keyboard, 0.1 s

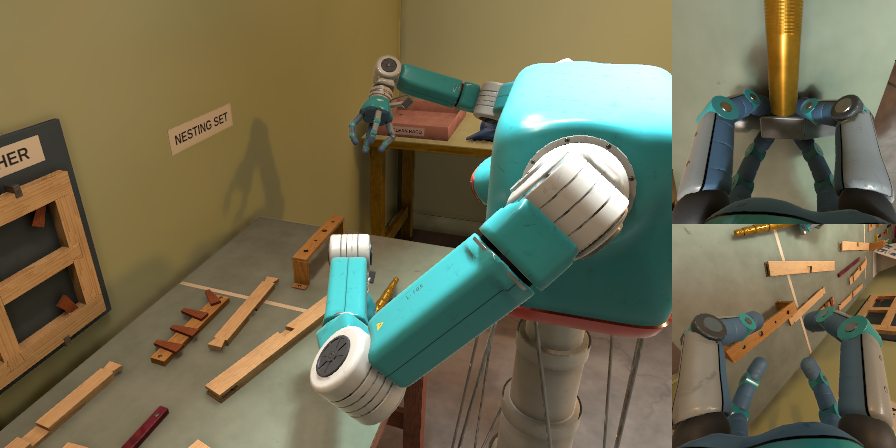R 66 417 1259, -26 66 -70, -95 -32 5, 50, tips 0 -32 123, 31 0 123, 0 32 123, -32 0 123. L 13 671 805, 2 100 6, 93 -4 37, 28, tips 0 21 122, 21 0 121, 0 -21 121, -21 0 121. Base. Camera 1482, -2 45 89, 100 4 0

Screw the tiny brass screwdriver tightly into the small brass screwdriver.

L> x15
